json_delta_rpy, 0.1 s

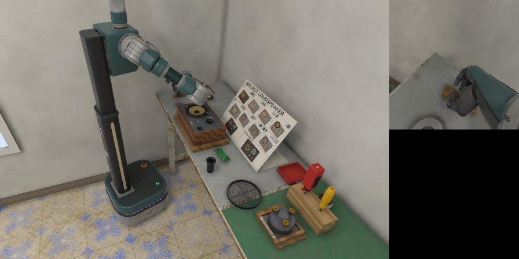R 389 45 23, 2 9 -100, 21 97 9, 8, tips 17 30 106, 18 64 108, 6 44 74, -10 40 66, -22 39 60. Base. Camera -392 -1242 898, 47 63 -62, 82 -57 3

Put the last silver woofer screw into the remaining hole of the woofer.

{"arm": {"position": {"x": 0.5, "y": 0.7, "z": -2.5}}}
